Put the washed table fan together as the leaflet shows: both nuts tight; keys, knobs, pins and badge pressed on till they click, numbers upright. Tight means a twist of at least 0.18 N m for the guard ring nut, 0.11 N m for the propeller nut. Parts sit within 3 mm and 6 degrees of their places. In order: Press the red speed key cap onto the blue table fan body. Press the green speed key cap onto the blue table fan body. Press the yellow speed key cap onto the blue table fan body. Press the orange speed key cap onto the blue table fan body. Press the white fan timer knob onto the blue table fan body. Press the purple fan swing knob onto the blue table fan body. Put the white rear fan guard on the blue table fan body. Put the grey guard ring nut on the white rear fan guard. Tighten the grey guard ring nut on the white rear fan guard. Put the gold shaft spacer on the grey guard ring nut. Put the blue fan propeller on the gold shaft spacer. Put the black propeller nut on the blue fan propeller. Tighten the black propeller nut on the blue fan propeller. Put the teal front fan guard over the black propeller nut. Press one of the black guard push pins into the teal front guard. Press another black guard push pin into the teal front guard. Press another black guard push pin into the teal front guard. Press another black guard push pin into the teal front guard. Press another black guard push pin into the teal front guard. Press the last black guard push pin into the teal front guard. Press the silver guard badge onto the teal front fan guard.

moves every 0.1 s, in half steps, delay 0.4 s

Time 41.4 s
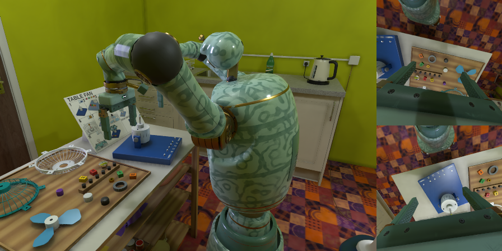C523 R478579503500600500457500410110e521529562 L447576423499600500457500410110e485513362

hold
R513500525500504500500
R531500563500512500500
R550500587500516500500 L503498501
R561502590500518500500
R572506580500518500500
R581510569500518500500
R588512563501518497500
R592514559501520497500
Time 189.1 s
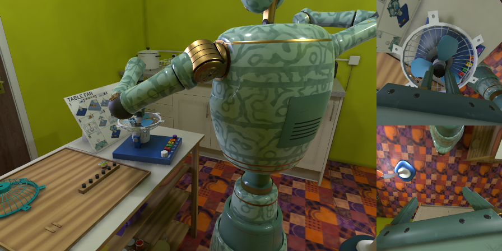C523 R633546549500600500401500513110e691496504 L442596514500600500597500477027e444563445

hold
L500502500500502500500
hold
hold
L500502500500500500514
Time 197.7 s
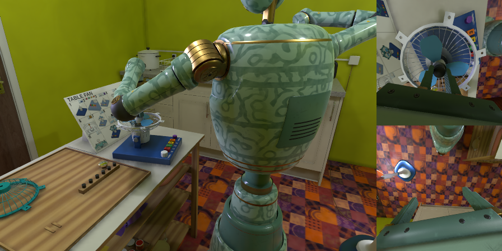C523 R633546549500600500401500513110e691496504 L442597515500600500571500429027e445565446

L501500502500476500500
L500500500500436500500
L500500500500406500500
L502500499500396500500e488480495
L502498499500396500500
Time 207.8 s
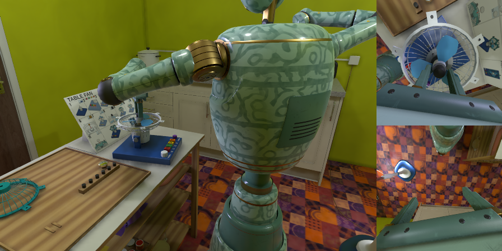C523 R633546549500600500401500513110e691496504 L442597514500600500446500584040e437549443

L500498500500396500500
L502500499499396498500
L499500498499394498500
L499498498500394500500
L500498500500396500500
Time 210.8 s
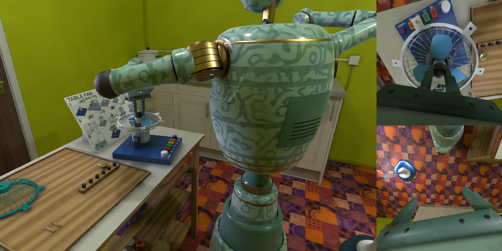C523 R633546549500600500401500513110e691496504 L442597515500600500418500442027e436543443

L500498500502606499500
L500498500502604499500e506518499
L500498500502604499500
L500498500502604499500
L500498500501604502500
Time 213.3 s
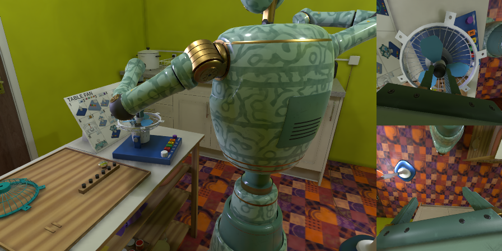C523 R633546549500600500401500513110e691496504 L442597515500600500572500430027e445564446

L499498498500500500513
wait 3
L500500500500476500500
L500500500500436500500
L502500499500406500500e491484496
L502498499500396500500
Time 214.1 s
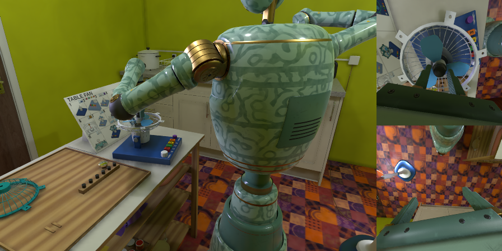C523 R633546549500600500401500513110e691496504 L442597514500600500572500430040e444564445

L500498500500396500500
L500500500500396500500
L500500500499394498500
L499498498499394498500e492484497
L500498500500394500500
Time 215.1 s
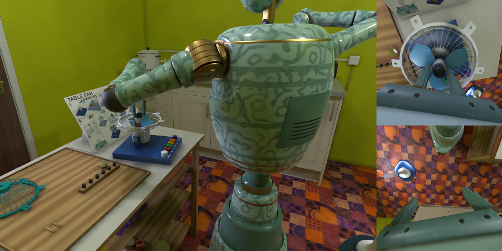C523 R633546549500600500401500513110e691496504 L442597515500600500562500578040e439554443

L500500500498394501500e496492502
L500498500500396500500
L502500499499420498500
L500498500500460500500
hold
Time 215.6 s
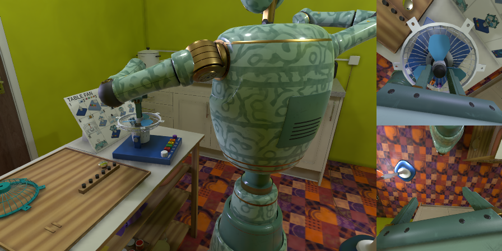C523 R633546549500600500401500513110e691496504 L442597514500600500480500598040e438550443

hold
hold
L500500500500500500460
hold
hold
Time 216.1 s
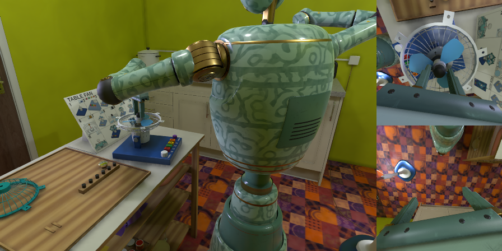C523 R633546549500600500401500513110e691496504 L442597514500600500431500572040e437549443

hold
L500500500500522500500
L500500500500564500500
L500500500500592500500
L500500500500602500500
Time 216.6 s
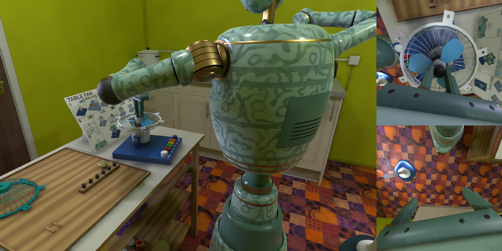C523 R633546549500600500401500513110e691496504 L442597515500600500431500572027e437549443

L500500500502602499500
L500498500502602499500e507516501
L500498500500602500500
L500498500500604500500
L500498500502604499500
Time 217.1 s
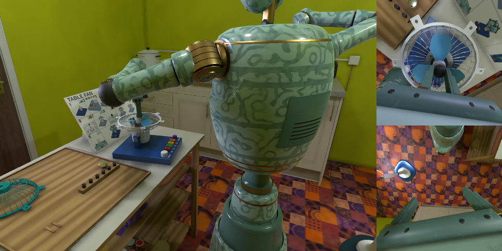C523 R633546549500600500401500513110e691496504 L442597515500600500501500600026e438551443

L500498500502602499500e510522502
L500498500503590501500
L500498500503568501500
L500498500502552499500
L500498500500546500500
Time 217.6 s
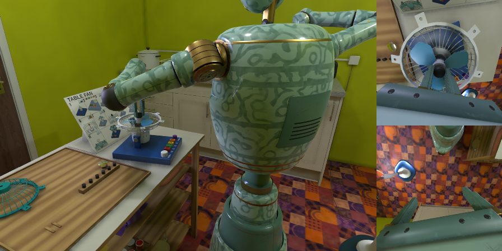C523 R633546549500600500401500513110e691496504 L442597514500600499576500565026e440554444

L500498500500536500500
L499498498500520500500
hold
hold
L499498498500524500500
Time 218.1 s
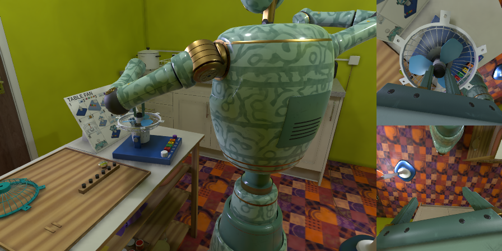C523 R633546549500600500401500513110e691496504 L442597515500600500599500515027e441558444

L499498498500542500500
L499498498500534500500
hold
hold
L499500498500502500512
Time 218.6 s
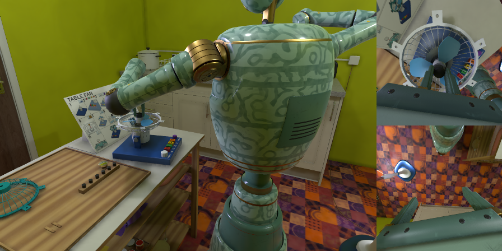C523 R633546549500600500401500513110e691496504 L442597515500600500600500500027e442559444

hold
hold
hold
L501494502
L500478500
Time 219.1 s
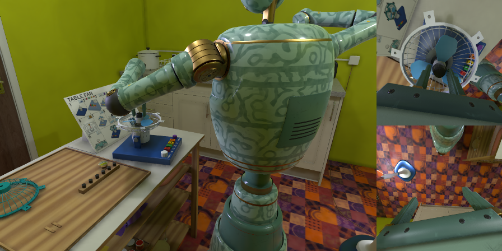C523 R633546549500600500401500513110e691496504 L442597514500600500600500490039e442559444

L502458499
L502446499
L499442498
L500440500
L500444500
L500464500
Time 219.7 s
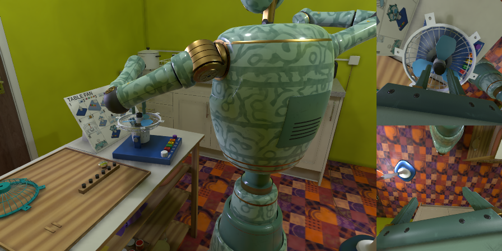C523 R633546549500600500401500513110e691496504 L442591514500600500599500490039e440554445

hold
hold
hold
B499502498
B496506494
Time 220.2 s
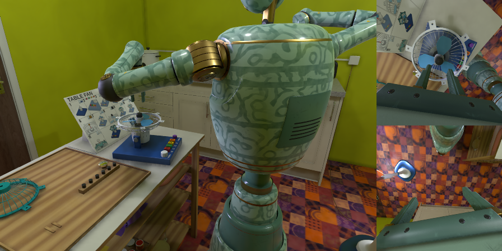C523 R633546549500600500401500513110e691496504 L442579515500600500599500490039e437547446

B493513488
B489520483
B486527477
B483532472
B481537468
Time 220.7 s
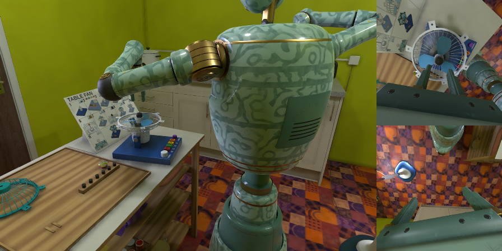C523 R634546547500600500401500514110e690496502 L442579515500600500599500489039e436547446

B480540466
B479541465
B478542465
B478541465
B480539467
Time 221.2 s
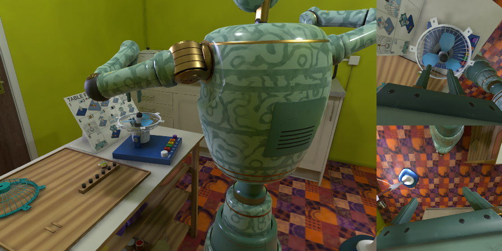C523 R631546525500600500403500524110e684496477 L438579512500600500598500479039e426547445

B482535470
B484530474
B487524479
B491517485
B495510491
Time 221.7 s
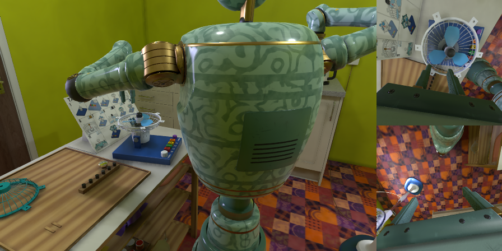C523 R625546497500600501407500536110e672496443 L431579509500600500594500467039e412547444

hold
hold
hold
hold
hold
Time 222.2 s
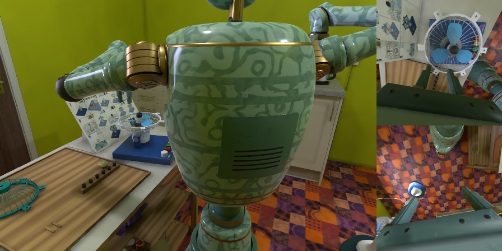C523 R621546485500600501409500542110e664496426 L429579508501600500592499461039e404547445

hold
hold
hold
hold
hold
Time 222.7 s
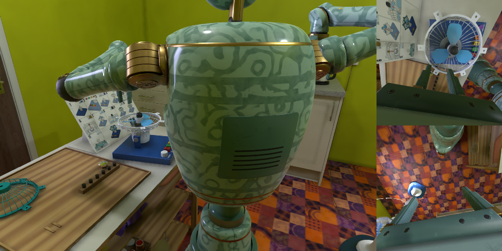C523 R621546485500600501409500541110e663496426 L429579509500600500592499462039e404547445

Le495484498
Le487464496
Le484452495
Le486452494
Le488452495
Le491456496
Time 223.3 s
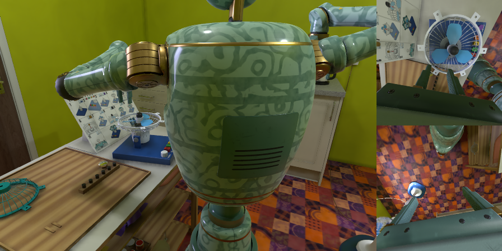C523 R622546486500600501409500541110e664496426 L429579509500600500592500462039e404545444

Le494456496
Le496458496
Le497456499
Le498454501
Le499452498
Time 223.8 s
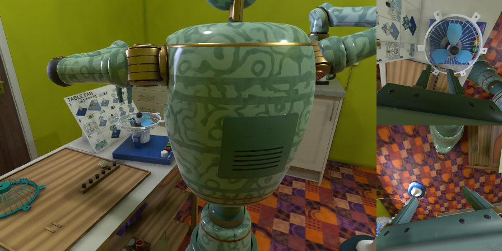C523 R622546486500600501409500541110e663496426 L429579509500600500592500462039e400533443

Le502454499
L501498497e504456503
Le504466503
L500500500
hold
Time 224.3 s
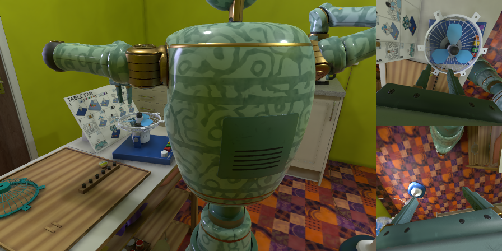C523 R622546486500600501409500541110e663496426 L429579509501600500592500462039e400521443

hold
hold
hold
Re499500498 Le497522499
Le496540500
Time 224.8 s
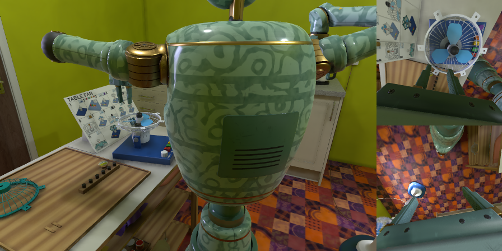C523 R621546486500600500409500541110e664496426 L429579509501600500592499462039e400514443

Le496542497
Le498542501
Le500538500
Le502544504
Le504538503
Le505544502
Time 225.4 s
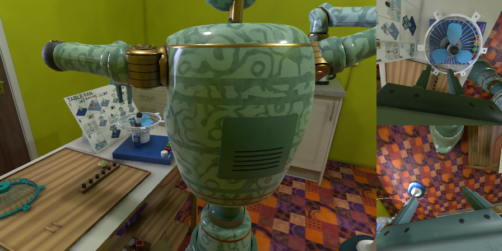C523 R621546486500600501409500542110e663496426 L429579509501600500592499462039e400523443

Le506542504
L502500499e509544504
Le506532504
hold
hold
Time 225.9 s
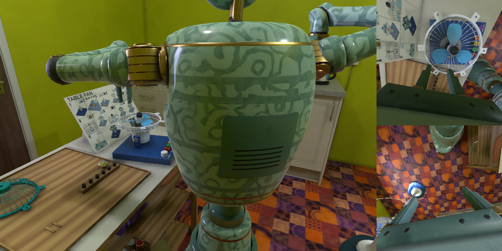C523 R622546486500600501409500541110e663496426 L429579509501600500592499462039e400534443

L500498500
hold
L496500497500498500523
L472510471500480500500
L445520443500460500500
L428524428500450500500
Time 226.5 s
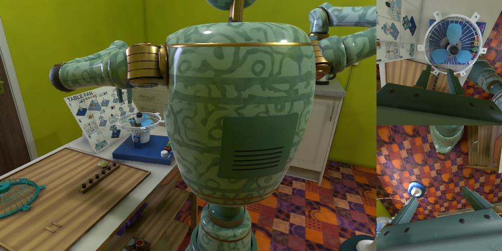C523 R622546486500600501409500541110e663496426 L429579509501600500592499462039e401538443

L425524426500448500500
L427526425500446500500
L428526427500446500500
L428526427498448501500
L425526426498448501500
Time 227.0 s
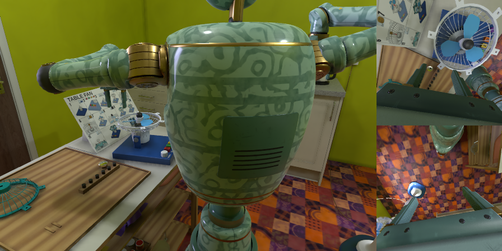C523 R621546485500600501409500541110e663496426 L417583497500600500599500490062e395535426

L426526428500448500500
L428524427500448500500
L428524427500448500500
L428526427500448500500
L428526427498448501500
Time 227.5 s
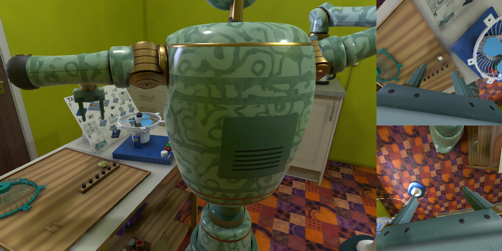C523 R621546486500600501409500541110e663496426 L397590477500600500592500538062e394524404

L426524428498448501500
L426526428500446500500
L427526425500446500500
L427526425498446501500e505496484
L426526428498448501500
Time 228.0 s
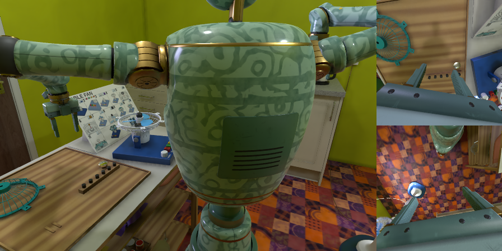C523 R622546486500600501409500541110e663496426 L378597458500600500564500577062e396515393

L426526428501448502500
L428526427499448503500
L428524427498448501500
L428526428498450501500
L438536439498456501500
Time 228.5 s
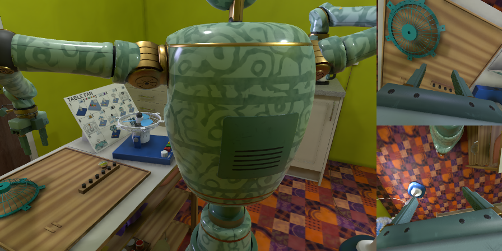C523 R622546486500600501409500541110e663496426 L358605438501600500519500598062e397514390

L454546453500466500500
L474542475501482502500
L491528491
L502514499498500501500
hold
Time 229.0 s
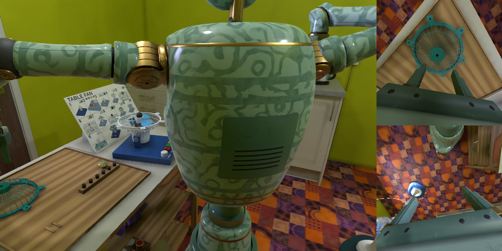C523 R621546485500600501409500541110e663496426 L341611422500600500478500598062e396519394

hold
hold
L502522504
L505544506
L505550506
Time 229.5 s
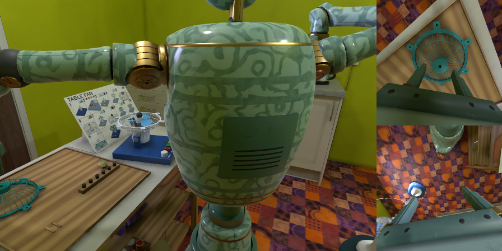C523 R622546486500600501409500541110e663496426 L338618418500600500470500595062e395523397

L502540504
L500522500
hold
L500500500
L500500500500500500460
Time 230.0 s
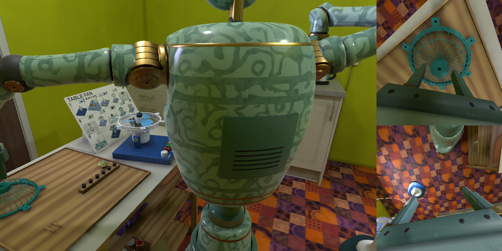C523 R621546486500600501409500541110e663496426 L339625420500600500470500595062e394528401

L500500500500500500460
L502500499500500500460
L502500499500500500490
L500500500500500500490
L500500500500500500490
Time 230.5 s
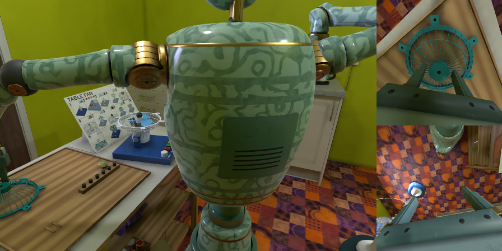C523 R621546486500600501409500541110e663496426 L339628419500600500470500595047e394530402

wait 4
L500476500
L501450502
L506422508
L520408517
L540414536500498500500
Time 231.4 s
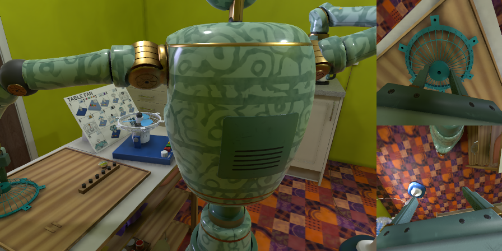C523 R621546486500600501409500541110e663496426 L339628420500600500470500595047e394529401

L558434554502496499500
L570446563501496497500
L573448566501496497500
L574450568499496498500
L574454568499494498500
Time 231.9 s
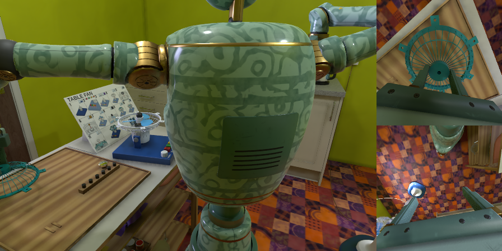C523 R621546485500600501409500541110e663496426 L343610423499600499469500595047e396517392

L575460570e501492502
L578464571502496499500e498500505
L579468572502496499500e495508512
L580468570501496497500
L578468571501496497500
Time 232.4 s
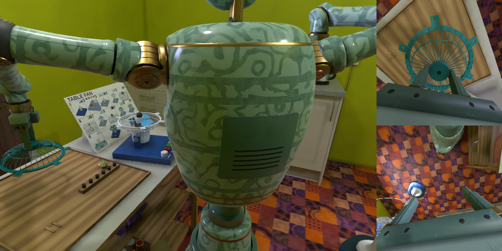C523 R622546485500600501409500541110e663496426 L362596441499600499465500594047e398508389

L577470569499496498500
L576470572500496500500
L576468572500496500500
L578468571500494500500
L578468571
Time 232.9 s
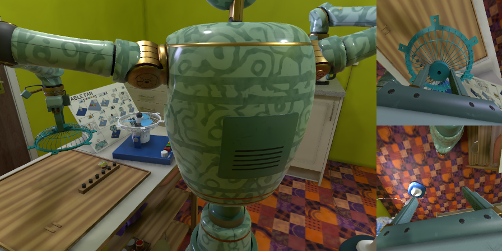C523 R622546486500600501409500541110e663496426 L384587461500600500461500592047e396512395

L576468572502496499500
L576470572502496499500
L576472572500494500500
L575474570
L578478571500496500500
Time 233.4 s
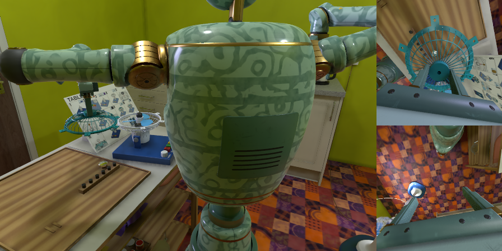C523 R621546486500600501409500541110e663496426 L405578480499600500458500591047e393530412

L579484572500496500500
L579490572502496499500
L578496571502496499500
L568512560502496499500
L552526546502496499500
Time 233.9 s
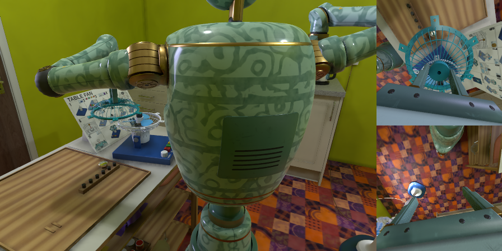C523 R621546486500600501409500541110e663496426 L423572498500600499454500589047e398539434

L528530524
L508524507
L499514498
hold
hold
